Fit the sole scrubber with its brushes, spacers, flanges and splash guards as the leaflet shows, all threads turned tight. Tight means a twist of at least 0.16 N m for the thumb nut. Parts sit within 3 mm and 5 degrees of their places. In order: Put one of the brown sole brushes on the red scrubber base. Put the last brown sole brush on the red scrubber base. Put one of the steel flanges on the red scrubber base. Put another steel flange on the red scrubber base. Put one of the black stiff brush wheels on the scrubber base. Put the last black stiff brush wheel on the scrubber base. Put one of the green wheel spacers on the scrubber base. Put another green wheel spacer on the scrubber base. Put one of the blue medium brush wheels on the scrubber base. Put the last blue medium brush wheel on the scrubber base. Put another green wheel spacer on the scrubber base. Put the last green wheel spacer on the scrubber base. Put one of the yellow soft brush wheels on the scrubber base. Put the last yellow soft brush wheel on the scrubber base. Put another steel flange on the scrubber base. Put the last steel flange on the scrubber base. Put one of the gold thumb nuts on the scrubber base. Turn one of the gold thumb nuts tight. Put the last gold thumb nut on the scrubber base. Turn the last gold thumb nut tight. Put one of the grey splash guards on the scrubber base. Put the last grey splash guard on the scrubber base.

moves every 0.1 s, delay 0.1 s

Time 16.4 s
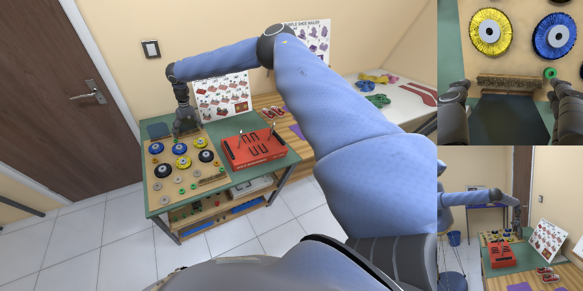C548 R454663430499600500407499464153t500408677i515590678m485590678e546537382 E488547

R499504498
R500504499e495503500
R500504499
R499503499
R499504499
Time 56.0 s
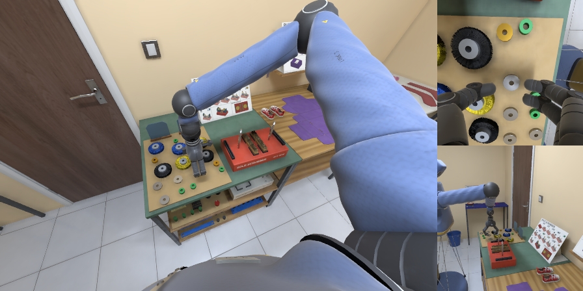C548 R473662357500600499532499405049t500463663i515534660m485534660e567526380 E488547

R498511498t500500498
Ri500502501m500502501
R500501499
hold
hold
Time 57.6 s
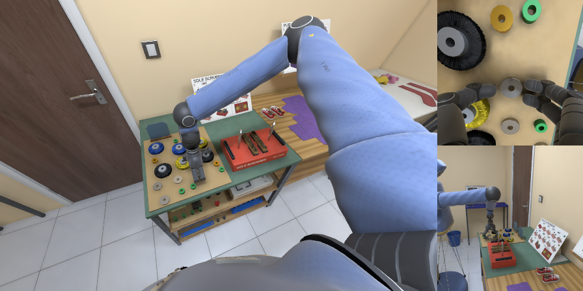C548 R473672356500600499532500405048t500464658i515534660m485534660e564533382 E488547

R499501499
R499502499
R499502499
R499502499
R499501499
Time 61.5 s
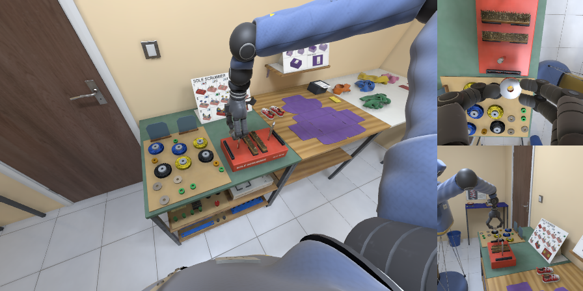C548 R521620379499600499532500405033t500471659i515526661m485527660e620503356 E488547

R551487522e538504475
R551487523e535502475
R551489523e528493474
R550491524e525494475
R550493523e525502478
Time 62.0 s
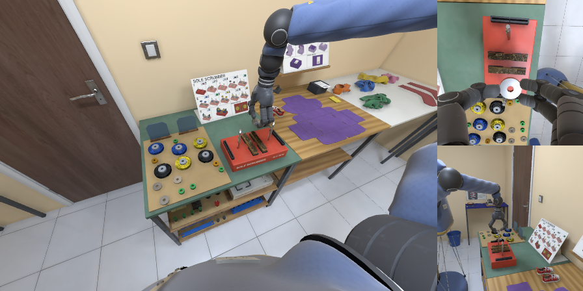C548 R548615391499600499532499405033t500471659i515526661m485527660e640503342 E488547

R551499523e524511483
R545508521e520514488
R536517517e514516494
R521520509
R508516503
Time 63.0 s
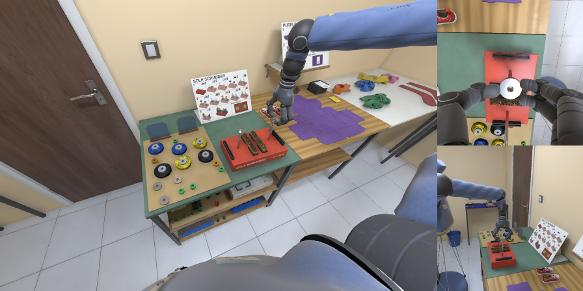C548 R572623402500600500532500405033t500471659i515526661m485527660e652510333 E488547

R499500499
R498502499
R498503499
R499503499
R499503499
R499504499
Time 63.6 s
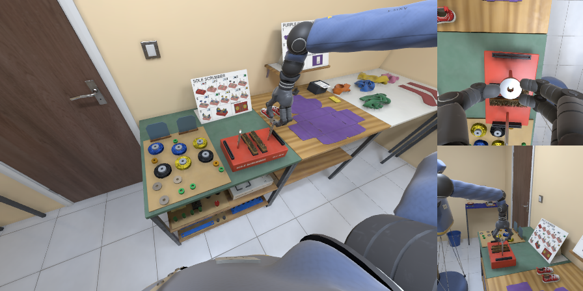C548 R572624403500600500532500405033t500471659i515526661m485527660e652510334 E488547

R499504498
R500504498
R500503499
R499503499
R499504499
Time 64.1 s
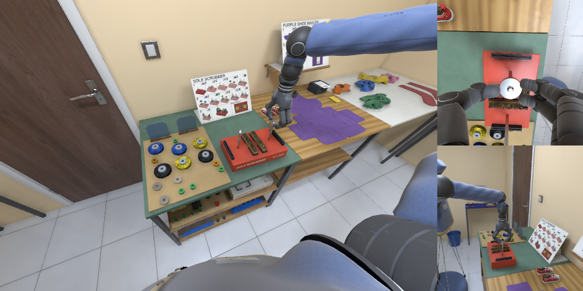C548 R572627403500600500532500405033t500471659i515526661m485527660e652512334 E488547

R499504499
R499503499
R499503499
hold
hold
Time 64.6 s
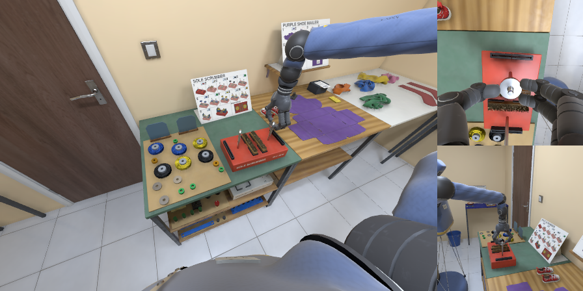C548 R572630403500600500532500405033t500471659i515526661m485527660e652513335 E488547

hold
R499506499499500502500
R499515499498500505500e507512498
R500522499497500509500
R501523499496500513500e522533489
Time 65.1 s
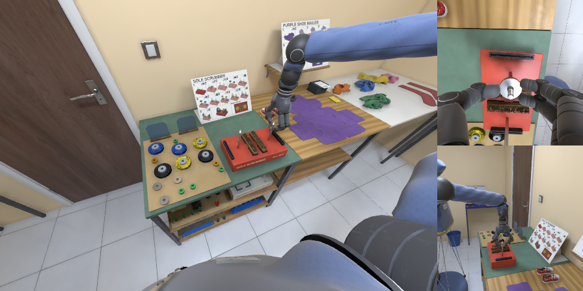C548 R572634403497600498532499405033t500471659i515526661m485527660e653515335 E488547

R501522499495500516500e526543486
R502523500495500516500e523544487
R501523500497500512500e516538491
R500523499499500507500e508526496
R499523499e502518501
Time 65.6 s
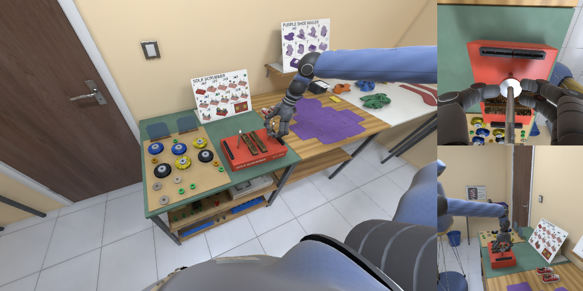C548 R572646403473596490532499405033t500471659i515526661m485527660e663533329 E488547

R499524499e500512503
R499519499
R499511499
hold
R500500499500500500500t500509496i500490496m500496499
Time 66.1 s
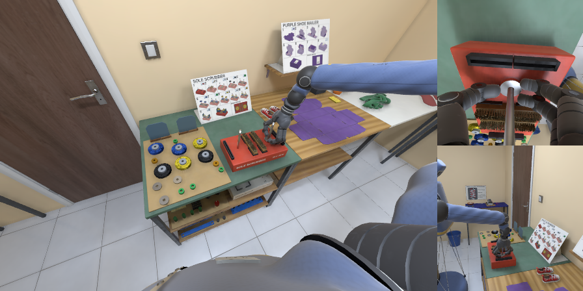C548 R572657403471595490532500405030t500472658i515527660m485522658e663539330 E488547

hold
hold
Rt500507497i500492497
R498498498t500502499i500497500
R498491498t500499500i500501501m500502500
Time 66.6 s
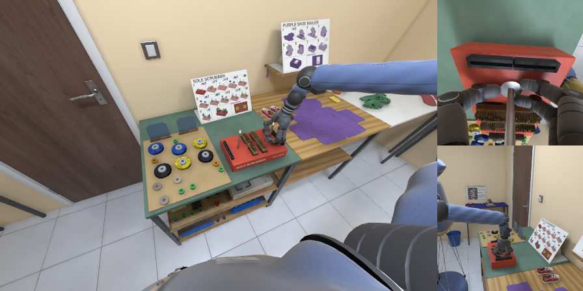C548 R573657403471595490532500405027t500473658i515526660m485518657e663539330 E488547

R498481498t500497500i500503501m500503500
R498467498t500495500i500504500m500505500
R498456497t500492501i500509501m500513501
R492449495500501500500i500506499m500512502e500483495
R484449492500502499500t500496500m500510502e497480498
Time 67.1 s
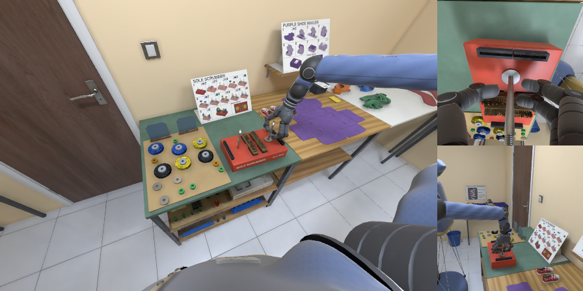C548 R572646402470595490532500405037t500468659i515530661m485524657e665536328 E488547

R472454487500504499500m500505502
R463462482500506498500i500501500m500503501
R456472479500508498500
R451480477500509497500e485488515
R449488476500511497500e479485519
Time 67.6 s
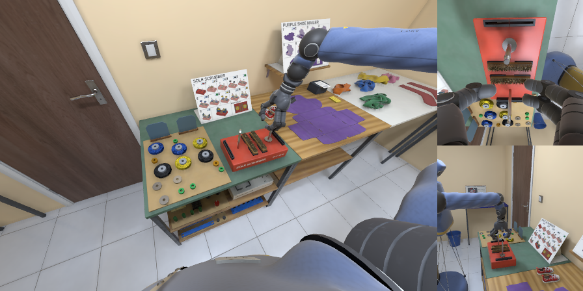C548 R557624396472596494523501403048t500464659i515534660m485534660e662527329 E488547

R448492476500513497500
R448497475500515497500
R449501475500515497500
R449503476499515497500e462488530
R449505476499515496500e457487532
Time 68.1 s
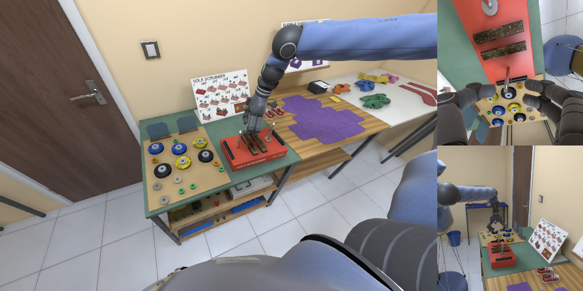C548 R531621384478598501499500400048t500464659i515535660m485534660e648520342 E488547

R448506475499515496500e451489533
R448508475499515497500e448492532
R449509476499515497500e445493531
R450511476499514497500e441496530
R450512476499514497500e438498528
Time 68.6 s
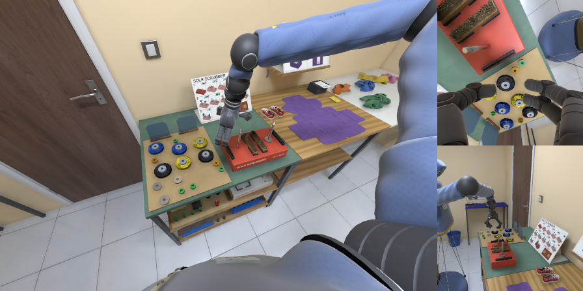C548 R504626372486599504471500404048t500464659i515535660m485534660e620512360 E488547

R450513477498515497500e436502526
R450515477498515497500e434505523
R451517477498515497500e435508520
R453520477498514497500e437513517
R454523478498514497500e439518515
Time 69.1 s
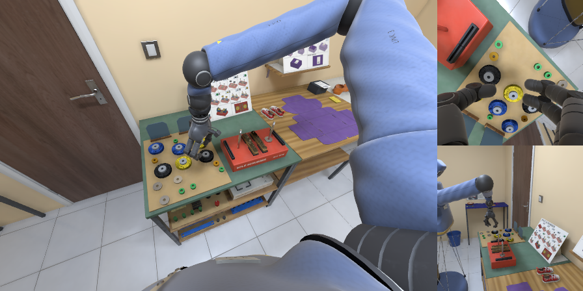C548 R479634360494600503447500415048t500464659i515535660m485534660e584512374 E488547

R456527479498512498500e442522512
R458531481498510499500e447525509
R463537483498508499500
R469541485499506499500
R478541489500504500500
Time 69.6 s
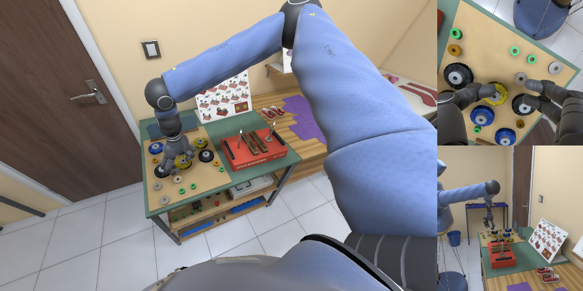C548 R457650351500600500430500428048t500464659i515535660m485534660e553523380 E488547

R486539492e481531504
R494530496e491523503
R498519498e497516502
R500508499e501508501
R500502499
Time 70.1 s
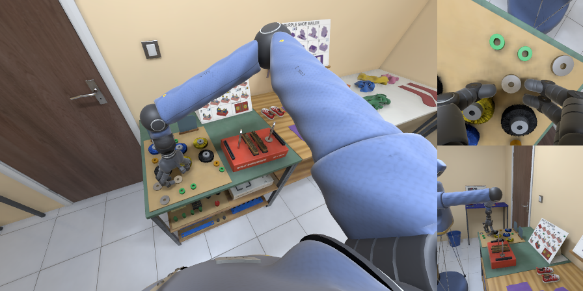C548 R450669347500600500428500431048t500464659i515535660m485534660e542538382 E488547

hold
hold
hold
R499501500
R498504500
R499505499
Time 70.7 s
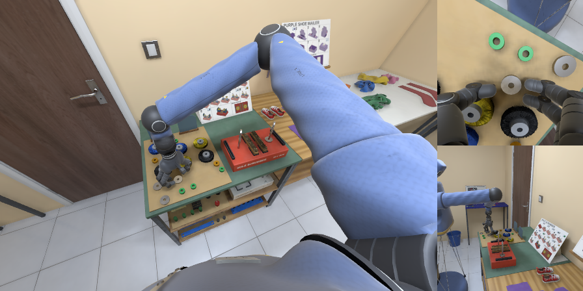C548 R450669348500600500428500431048t500464659i515535660m485534660e542538382 E488547

R499504499
R499503499
R499504499
R500504499
R500504499
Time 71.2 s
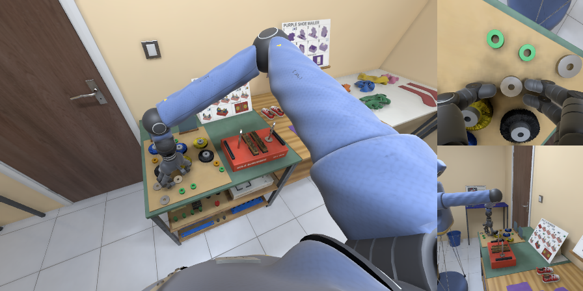C548 R450672348500600500428500431048t500464659i515535660m485534660e541540382 E488547

hold
hold
hold
Rt500505500i500495500m500495500
hold
Rt500504500i500495500
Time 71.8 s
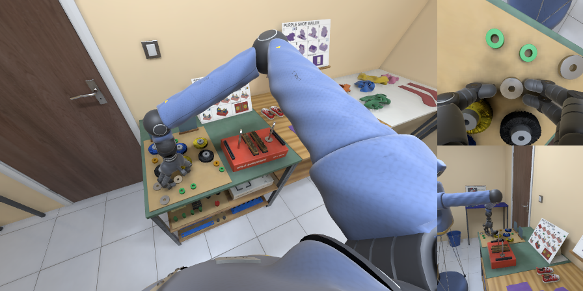C548 R450673348500600500428500431047t500465659i515534660m485534660e542541383 E488547

Rt500506500i500495500m500495500
Ri500495500m500496500
Ri500495500m500496500
Rt500498500i500501500m500496501
Rt500501499i500498499m500498500
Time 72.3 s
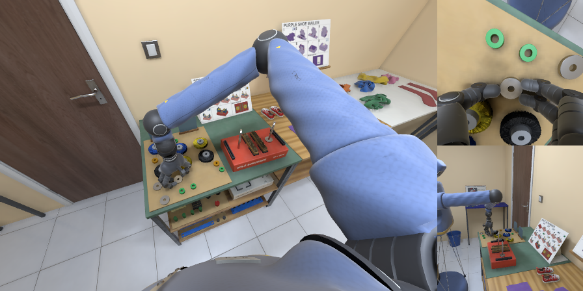C548 R450673348500600500428500431034t500471659i515528660m485527660e542541382 E488547

Rt500505497i500495498m500496498
hold
R499497499t500504498i500496498m500498498
R499494499t500505498i500495498m500497498
R500487499
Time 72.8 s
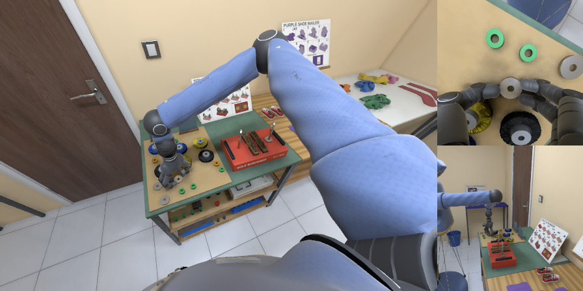C548 R450673348500600500428500431033t500471658i515527660m485526660e542541382 E488547

R503478500t500506498i500494498m500495499
R511470505500499500500
R522465511500496500500t500507497i500493498m500495498e531473498
R532464516500492500500t500508497m500494498e540470496
R537465518500488499500t500509496i500492497m500493497e546471495
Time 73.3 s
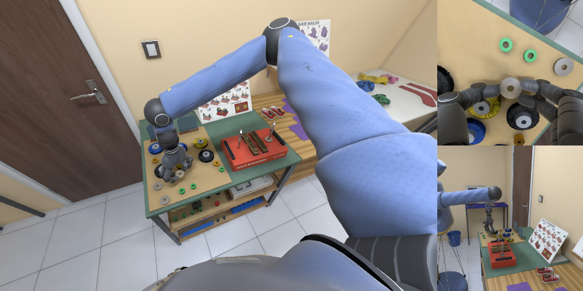C548 R455661350499600500429500429033t500471659i515527660m485526660e549532382 E488547

R538470519500484499500e548477494
R535474518500482499500e545479493
R534477517500481499500e541480491
R533477517500481499500
R534477517500481499500
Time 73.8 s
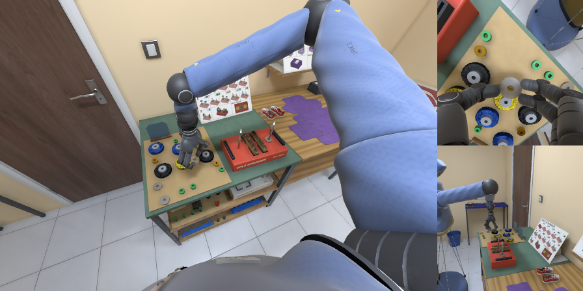C548 R474646360499600500452500412033t500471659i515527660m485526660e572518378 E488547

R534477517500481499500
R534477517500481499500e540484486
R534477517500481499500e539485485
R534477517500481499500e539486484
R534477517500481499500e538488483
